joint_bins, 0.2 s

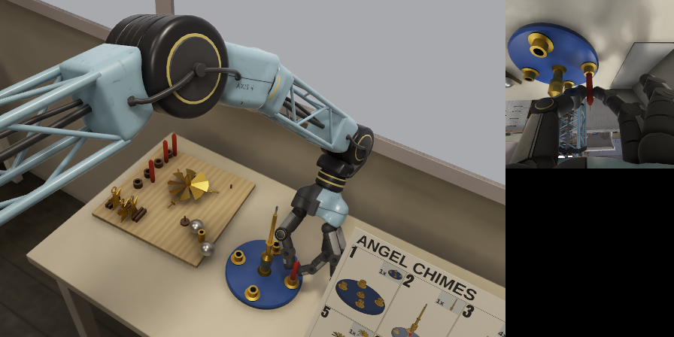R joints 33 79 -20 55 7 82 71, 551 -519 81, -56 22 -80, -44 -89 7, 6, tips 0 -16 175, 30 95 176, 0 13 178, -30 95 176. Torso joints 637. Camera 24 -406 852, 72 1 -70, 10 -99 9

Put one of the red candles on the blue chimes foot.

128 130 128 126 128 128 128 0 128 128 128 128 128 128 128 128 128 128 128 128 128
